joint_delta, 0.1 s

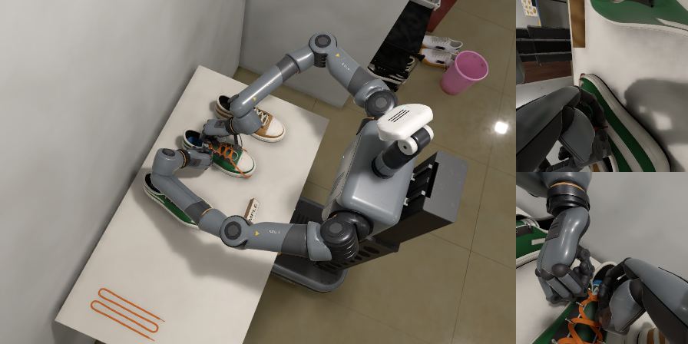R joints 68 51 -75 101 -138 57 -103, 577 -23 88, 7 14 -99, 100 6 8, 0, tips 17 39 107, 24 50 109, 6 44 68, -13 41 61. L joints 60 28 -62 40 -61 89 -8, 593 16 68, 19 -75 -63, 97 4 25, 4, tips 17 -32 107, 25 -61 109, 6 -44 74, -13 -40 67. Torso joints 657. Base. Camera 324 526 1452, 3 -35 -93, -92 -38 11

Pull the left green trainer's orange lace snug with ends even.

R500501500500500499500500t501503499i500498499m500500500r500500500 L498503501509499497504496t500496500i500505500m500500500r500501500 B500500500
